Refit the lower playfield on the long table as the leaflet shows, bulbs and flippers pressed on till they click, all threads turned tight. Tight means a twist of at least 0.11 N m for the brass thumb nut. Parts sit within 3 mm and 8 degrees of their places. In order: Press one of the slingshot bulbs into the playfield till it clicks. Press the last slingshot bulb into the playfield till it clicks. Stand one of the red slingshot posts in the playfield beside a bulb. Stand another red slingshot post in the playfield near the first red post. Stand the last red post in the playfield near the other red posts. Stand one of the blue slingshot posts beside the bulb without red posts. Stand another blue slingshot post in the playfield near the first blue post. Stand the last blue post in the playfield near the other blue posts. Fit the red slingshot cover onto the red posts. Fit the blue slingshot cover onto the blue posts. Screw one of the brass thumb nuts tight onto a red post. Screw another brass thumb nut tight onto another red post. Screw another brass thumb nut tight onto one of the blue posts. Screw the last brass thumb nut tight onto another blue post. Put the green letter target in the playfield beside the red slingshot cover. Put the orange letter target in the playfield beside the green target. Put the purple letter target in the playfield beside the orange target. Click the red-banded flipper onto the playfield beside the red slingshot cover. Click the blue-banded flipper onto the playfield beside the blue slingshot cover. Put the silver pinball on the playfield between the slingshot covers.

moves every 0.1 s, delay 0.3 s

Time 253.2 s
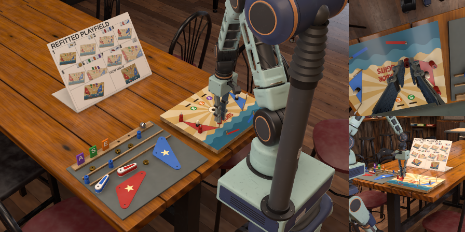C537 R543763600499600500432499426013e551621550

R500510500
R500508500
R499505500
hold
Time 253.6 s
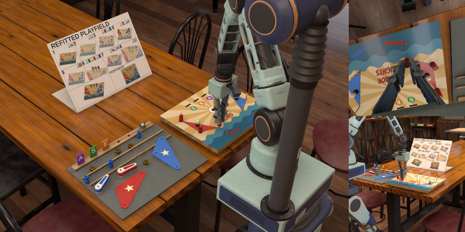C537 R543766600499600500432499427013e551623552

R500500500500500500516
R500500500
hold
hold
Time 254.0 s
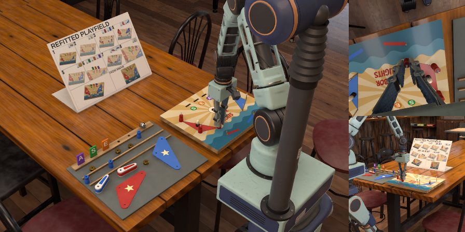C537 R543769600499600500432499427013e550624554

hold
hold
R500493500
R500485500
R498478499
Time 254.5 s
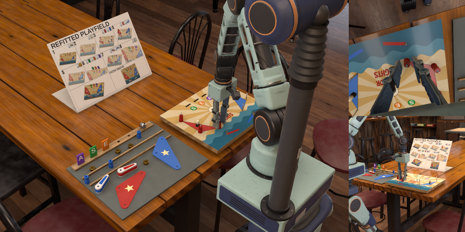C537 R543769600499600500432499427030e550624554

R493477499
R477482498
R460488496
R447494494500500499500
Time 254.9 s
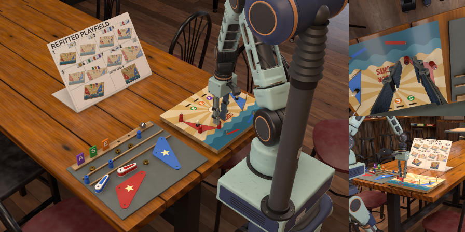C537 R543763599499600500432499427030e551621550

R441497493
R438499493
R438500493
R437501493
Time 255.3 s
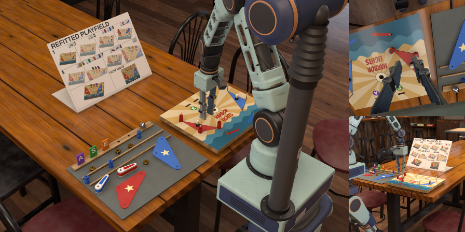C537 R527757598500600500432500427030e545619544

R438500493
R440502493e470516493
R443505494
R451510495
